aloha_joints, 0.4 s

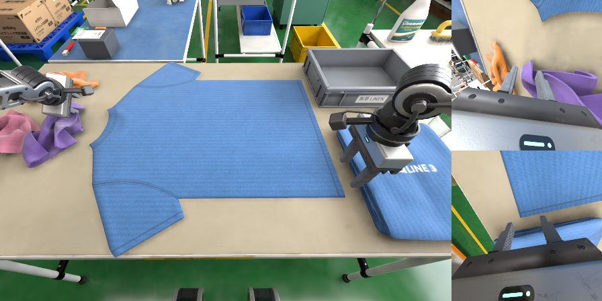R joints 107 65 -126 121 -94 69 -36, 358 -279 92, 0 0 -100, 100 0 0, 54. L joints 79 50 -109 56 -115 32 -61, 637 487 45, 59 25 -76, -80 9 -59, 38. Torso joints 420. Base. Head 0 53. Camera 114 0 485, 60 0 -80, 0 -100 0
[1.383, 0.866, -1.897, 0.969, -2.000, 0.557, -1.063, 0.34, 1.870, 1.142, -2.192, 2.113, -1.641, 1.212, -0.630, 0.49, 0.420, 0.000, 0.000, 0.000, 0.001, 0.922]

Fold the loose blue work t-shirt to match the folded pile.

[1.437, 0.900, -1.891, 1.038, -1.946, 0.649, -1.114, 0.34, 1.870, 1.143, -2.192, 2.114, -1.642, 1.212, -0.630, 0.49, 0.420, 0.000, 0.000, 0.000, 0.001, 0.922]
